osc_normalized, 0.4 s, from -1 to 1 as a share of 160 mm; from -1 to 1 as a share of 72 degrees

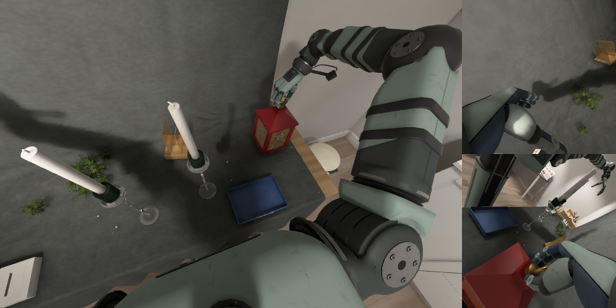R 509 -361 238, 0 0 -100, -15 99 0, 19, tips 14 24 104, 20 55 105, 5 57 105, -9 36 47. L 419 552 520, 0 0 -100, -98 19 0, 81, tips 13 10 103, 18 -89 104, 3 -90 105, -11 -90 102. Base. Head -20 59. Camera 117 -23 685, 48 -18 -86, -34 -94 0

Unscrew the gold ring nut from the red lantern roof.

[0.003, 0.002, 0.007, 0.001, 0.004, 0.487, 0.88, 0.000, 0.000, 0.000, 0.000, 0.000, 0.000, 0.000, 0.000, 0.000, 0.000, 0.000, 0.000, 0.000, 0.000, 0.000, 0.000, 0.000, 0.000, -1.00, 0.000, 0.000, 0.000, 0.000, 0.000, 0.000, 0.000, 0.000, 0.000, 0.000, 0.000, 0.000, 0.000, 0.000, 0.000, 0.000, 0.000]
